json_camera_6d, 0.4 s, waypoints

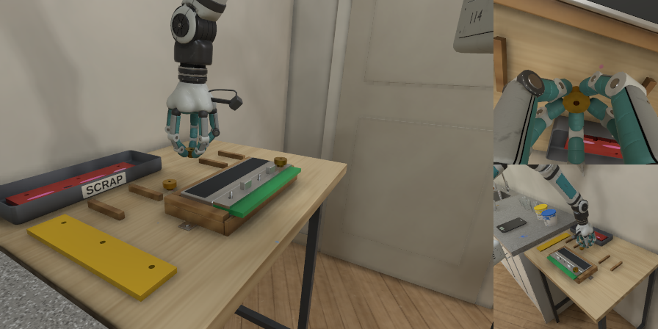R -126 -35 658, -9 93 36, -93 5 -36, 24, tips 0 -20 146, 19 -6 146, 12 17 145, -11 16 145, -18 -6 145. Base. Camera 258, 3 -95 -32
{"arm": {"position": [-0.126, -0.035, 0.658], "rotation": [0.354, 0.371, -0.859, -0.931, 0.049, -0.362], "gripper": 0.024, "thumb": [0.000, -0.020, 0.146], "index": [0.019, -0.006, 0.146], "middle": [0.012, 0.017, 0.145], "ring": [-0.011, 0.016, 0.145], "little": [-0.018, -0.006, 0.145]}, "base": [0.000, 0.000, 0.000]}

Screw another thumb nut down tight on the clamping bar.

{"arm": {"position": [-0.074, -0.052, 0.618], "rotation": [0.894, 0.320, -0.314, -0.411, 0.303, -0.860], "gripper": 0.009, "thumb": [0.000, -0.009, 0.140], "index": [0.003, -0.001, 0.137], "middle": [0.004, 0.003, 0.136], "ring": [-0.003, 0.004, 0.137], "little": [-0.003, 0.000, 0.137]}, "base": [0.000, 0.000, 0.000]}
